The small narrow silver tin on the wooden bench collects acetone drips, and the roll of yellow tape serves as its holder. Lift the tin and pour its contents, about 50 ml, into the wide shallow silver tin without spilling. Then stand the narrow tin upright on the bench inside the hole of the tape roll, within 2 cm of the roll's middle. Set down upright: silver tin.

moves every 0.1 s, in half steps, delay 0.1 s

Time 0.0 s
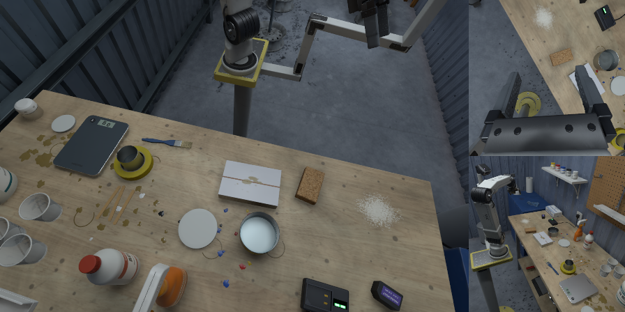C559 R570561350539577450437483424068

hold
R494502495500502500500
R487508485502506501500
R469518471502512501500
R449526453504518502500
R432534441504522500500
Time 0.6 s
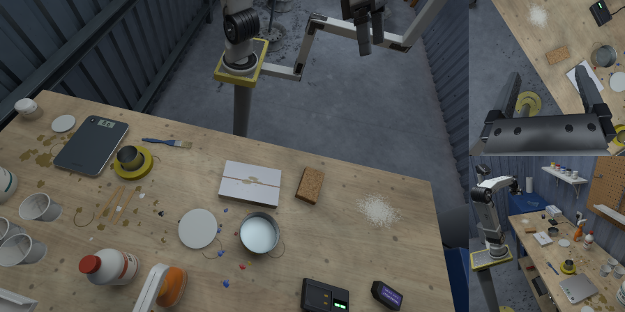C559 R565563346535578448432483428068

R421536438506526501500
R413538441505526502500
R407536443504528502500
R405536448504528500500
R402534454504528500500
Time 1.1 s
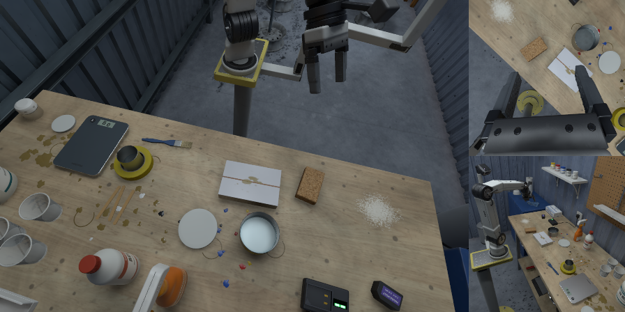C559 R543573330522581445417486446068

R400536459504526500500
R397534465504526500500
R397534471504526500500
R395534475504526500500
R395536481504526500500
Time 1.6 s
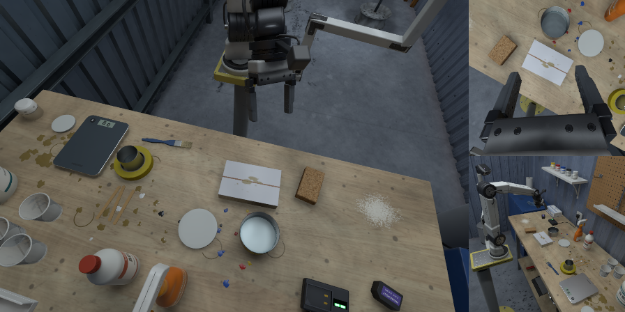C559 R516582320510583445406489467068

R394536487504526500500
R393536493504526500500
R393536498504526500500
R393538504504526500500
R395540509503524497500
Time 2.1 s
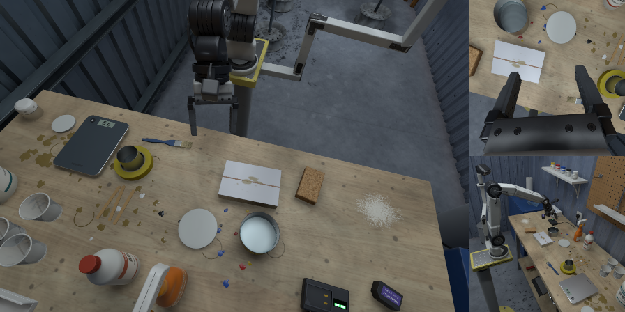C559 R487592318498585448401491489068

R397542515503524497500
R398544517505524498500
R400546523505524498500
R402548528503524497500
R406550534503522497500
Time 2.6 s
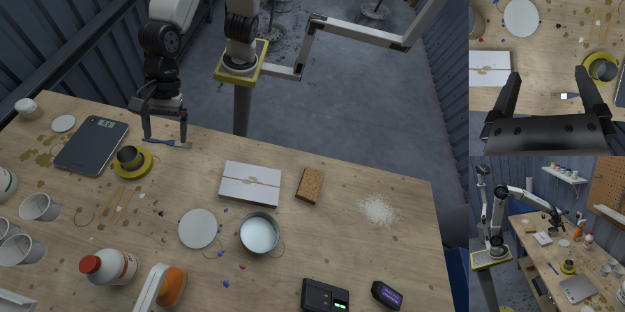C559 R460604323489588453401494511068

R407552537503522497500
R412556539503522497500
R416562541503520497500
R421568543504518495500
R427572546504518495500
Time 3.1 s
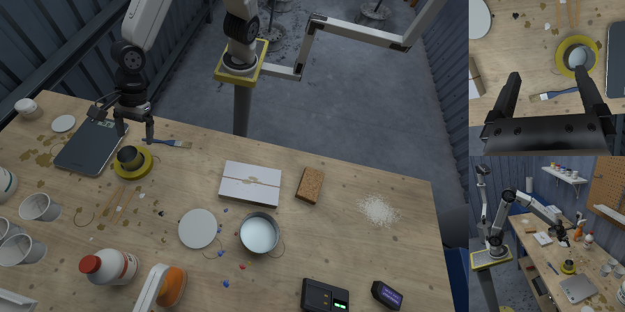C559 R436619333484589458405497530068

R437574542504516495500
R449576536502512495500
R462564527502508496500
R477544516501506498500
R490524508
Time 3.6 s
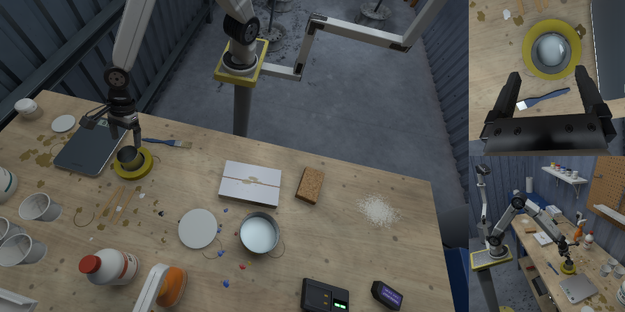C559 R422638342483591462409500541068

hold
hold
hold
R500506500
R500514500
R502526501
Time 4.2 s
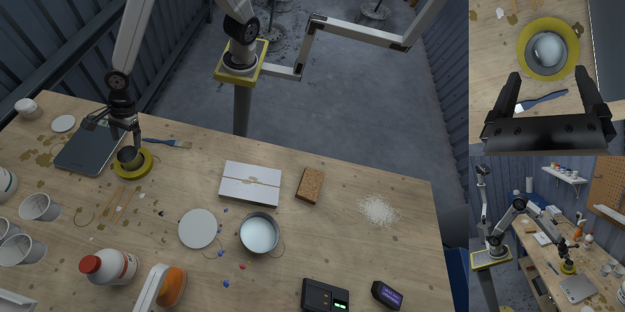C559 R421640343483591463409500541068

R502536501
R501540498
R500542496
R497538492
R495534487
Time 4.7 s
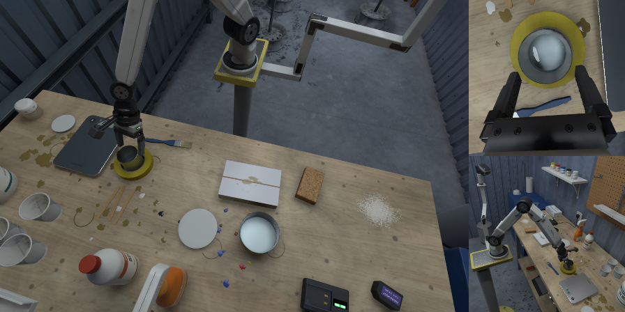C559 R421649343483591463409500541068

R492526483
R492520483
R494514489
R497508492
hold
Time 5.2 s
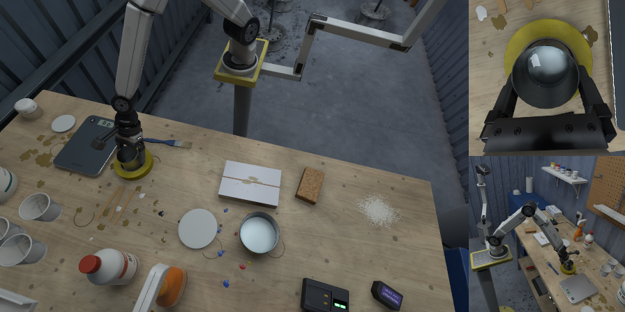C559 R420656339483591463409500541068

hold
R498500499500500500492
hold
hold
R499500502500500500492
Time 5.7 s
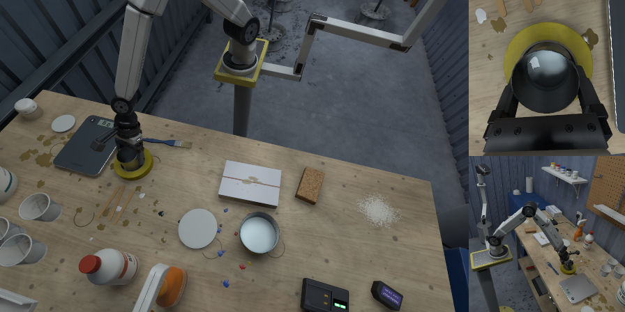C559 R419656339483591463409500541063

hold
hold
hold
hold
R500490500
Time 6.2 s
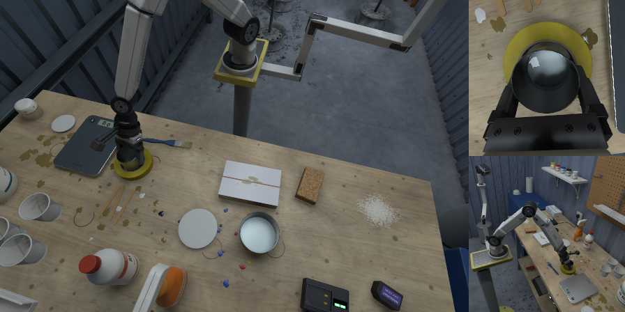C559 R419656339483591463409500541063

R502478501
R500456500
R503438497
R518424489500498500500
R539422476500494500500
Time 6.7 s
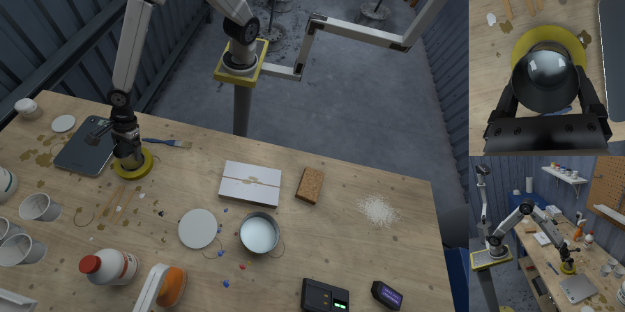C559 R419648339483591463409500541063

R561436462500486500500
R577458451500478500500
R583476448501472498500
R585486448501466498500
R583492448500464500500
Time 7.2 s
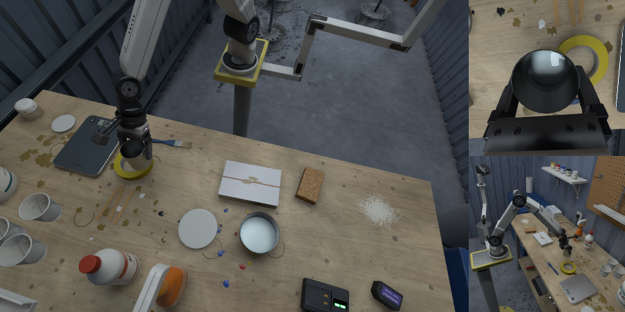C559 R434634330488591461405500530063

R582494449500464500500
R582496449500464500500
R584498450500464500500
R581498451500464500500
R581500453501464503500
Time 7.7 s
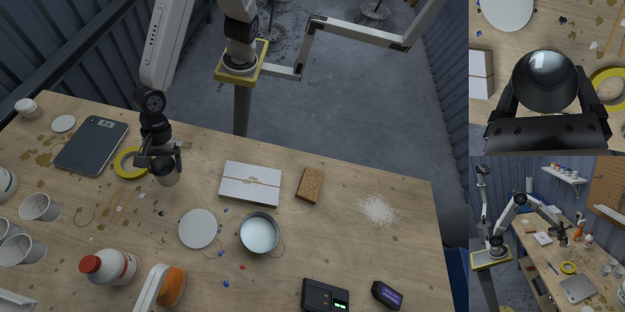C559 R458632315502592460400500494063

R575502455506466507500
R569502459510466511500
R561502462512468517500
R557502466513472519500
R554502467512474523500
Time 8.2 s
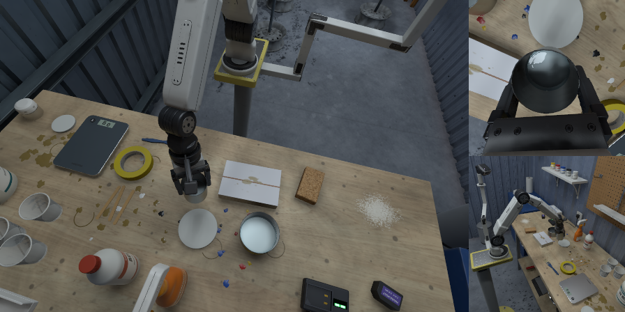C559 R477633303506595468407493463063

R555502466513476525500
R558504465514478528500
R559504461513482530500
R560504459512486532500
R562504460509490533500
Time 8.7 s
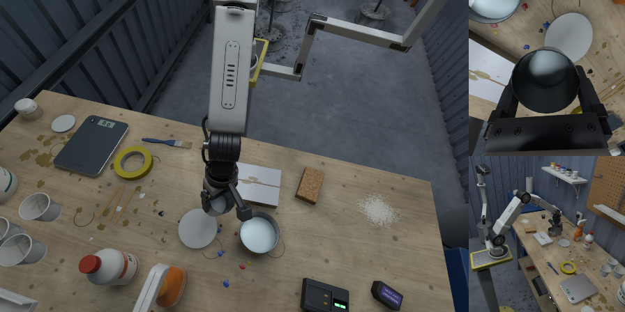C559 R493634294488597480421479443063

R556502464508494530500
R546502470507496523500
R531502479506496516500
R519502487504498511500
R508500493
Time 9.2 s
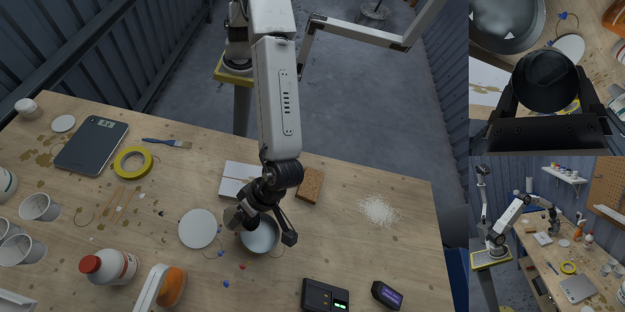C559 R506635285467593486432466436063

hold
hold
hold
hold
hold
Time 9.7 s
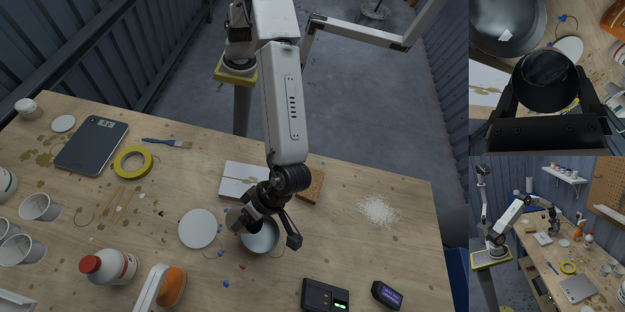C559 R507635284465593487432465435063

hold
hold
R500500500500498504500
R500502500502498510500
R499504497505498518500
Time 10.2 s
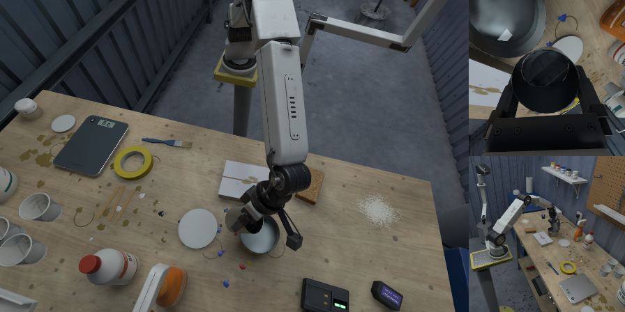C559 R507635284464592486433464435063

R498504495507496523500
R496504494509496528500
R498502495508494532500
R500504496508494530500
R502504496507496527500
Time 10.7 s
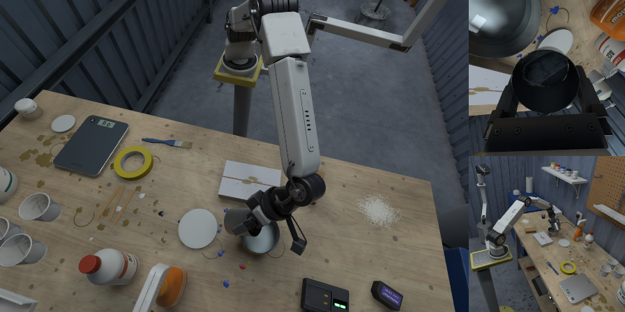C559 R506636283445583490444455430063

R501504498506496525500
R501504498505496522500
R503502497504496520500
R503502499504498520500
R501500498504498521500
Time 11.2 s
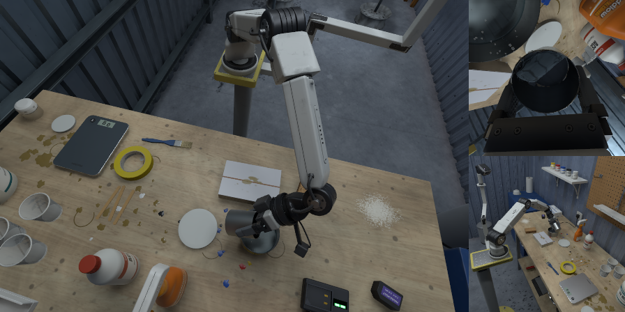C559 R507637282428569492458448425063

R503502497504496521500
R503500497504496520500
R503500499504496520500
R503498497504496521500
R505498498504496521500
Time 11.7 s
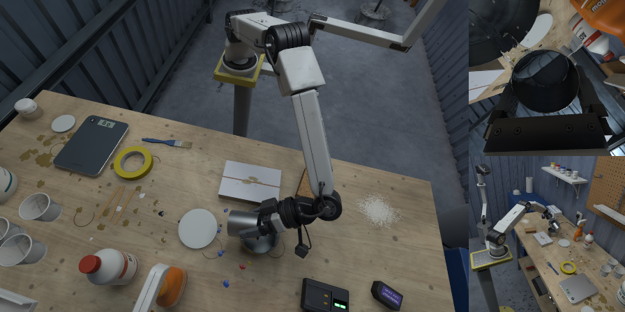C559 R507637282417555493470444422063

R505498498504496521500
R503498497504498521500
R505498498504498521500
R507498499504496521500
R507496499505496524500
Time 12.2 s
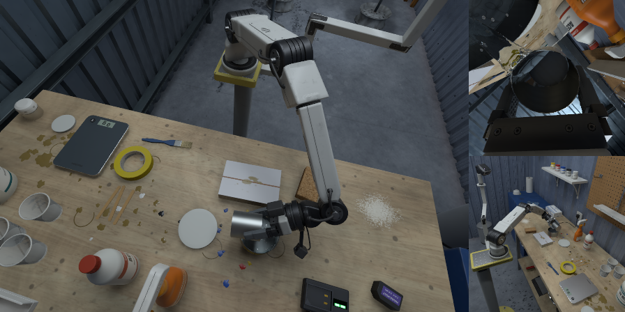C559 R509636281408538492484442420063

R506494496503496528500
R508496497503496528500
R508496497504496526500
R505496498503496519500
R503496499501498512500
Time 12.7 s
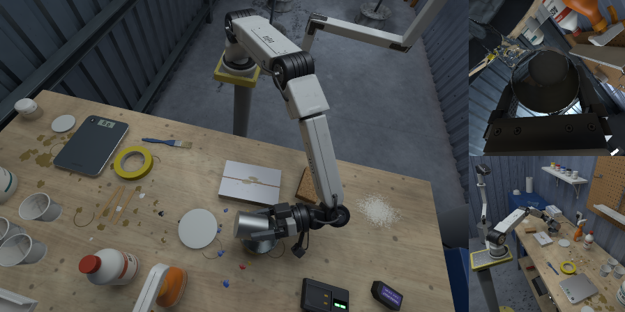C559 R510635280402515489501444417063

R502498501
hold
hold
hold
R498502499500500496500
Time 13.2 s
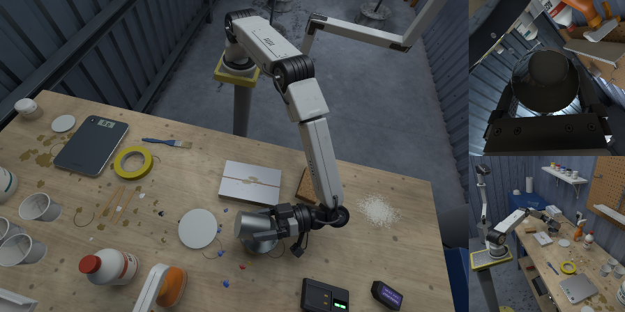C559 R511635280401510488504444417063

R496502500498502490500
R493504501497504481500
R492506503497504472500
R492506503496504465500
R489506504495506463500
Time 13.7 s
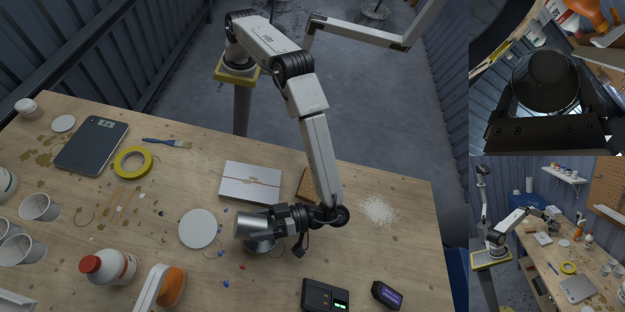C559 R510636281403523490495443418063

R489504504495506463500
R491502505493506462500
R491500505492506464500
R489500506492506464500
R478498514492508464500
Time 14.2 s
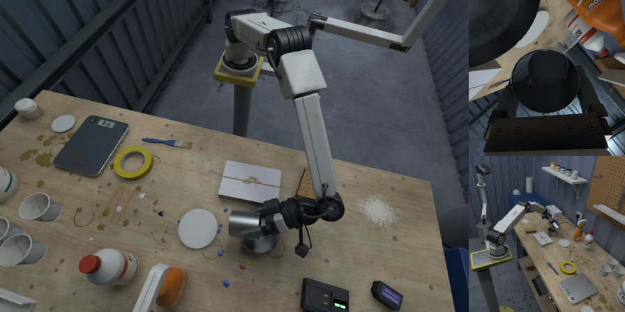C559 R507637282416554492471444422063

R464494526492510464500
R449492536491512465500
R437490542491516467500
R434490545492522470500
R433490546492526474500
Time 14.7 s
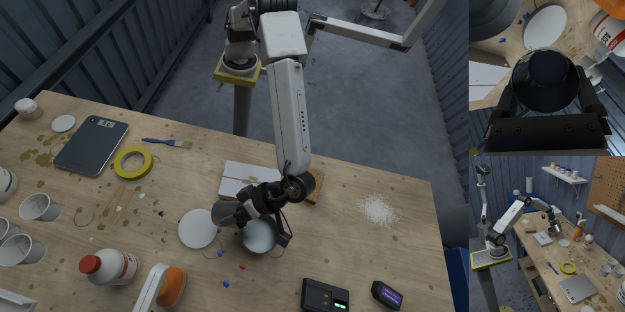C559 R496635289437577494447451431063

R435488547491526476500
R436488545488526477500
R436488544488528477500
R436488544488528479500
R436492544486528478500
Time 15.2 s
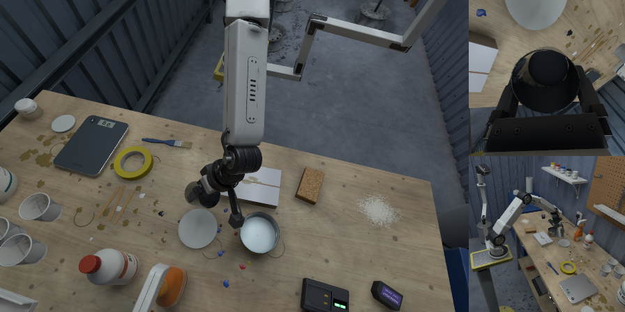C559 R479632301456590499422461452063

R437496542485528480500
R438498540484526482500
R438498540482526481500
R436500539480528480500
R436500539481528483500
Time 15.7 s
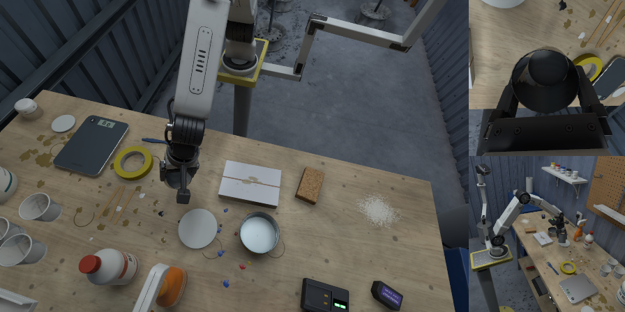C559 R462631313473596494406472478063

R439502538481528485500
R439502538478526486500
R436502539477526487500
R434504538477528487500
R434508538478528490500
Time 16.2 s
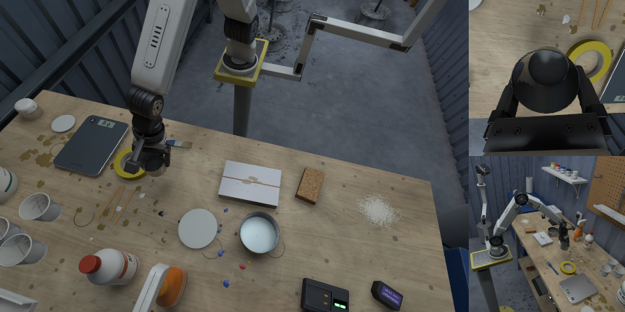C559 R447632322483597482401484505063

R431512541480528491500
R426518543479530493500
R425528545481528494500
R436546539486522496500
R451560531490514498500
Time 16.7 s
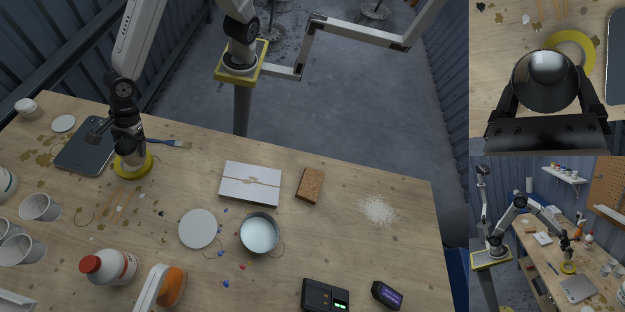C559 R428635333485593467406496533063

R472554518496508500500
R488536508
R497518501500500500500
hold
hold
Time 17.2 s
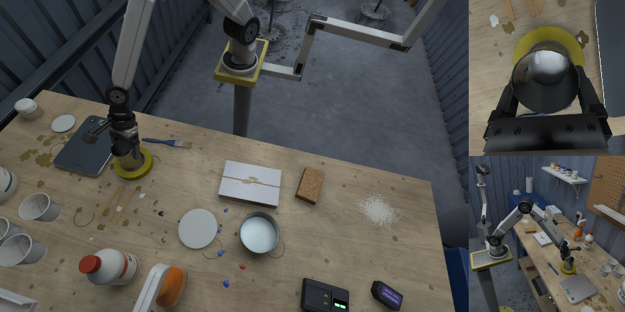C559 R419647339483591463409500542063

hold
hold
R501504498
R501510498
R500518500
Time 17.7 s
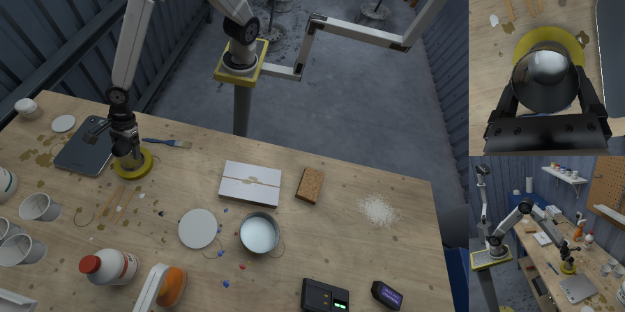C559 R419647339483591463409500541063

R502524501
R502526501
R500526500
R500522500
R500518500
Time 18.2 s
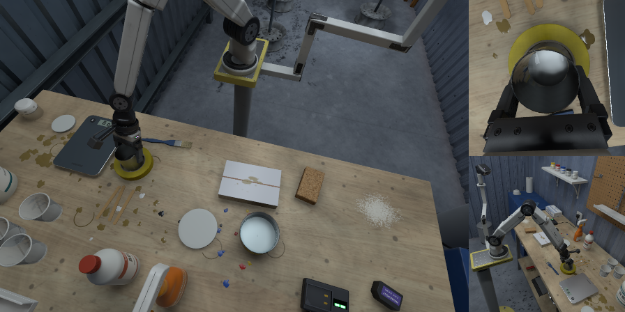C559 R419654338483591463409500541063

R500512500
R500508500
hold
hold
R500502500500500500510
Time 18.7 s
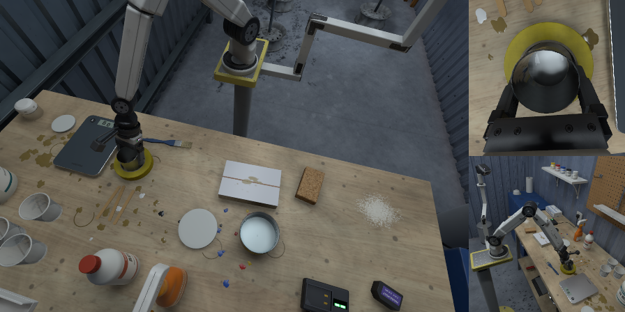C559 R419656338483591463409500541063

hold
hold
hold
hold
R501494503
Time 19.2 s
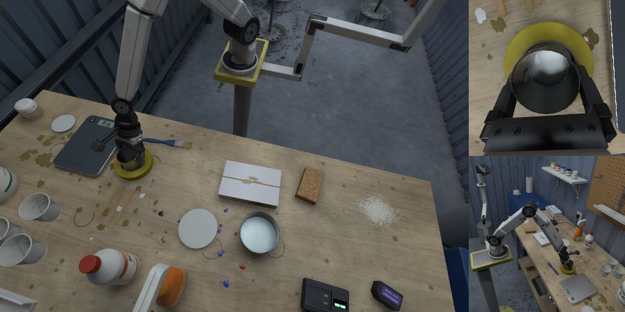C559 R419657338483591463409500541068

R503486508
R507472514
R509458519
R508440521
R510430522
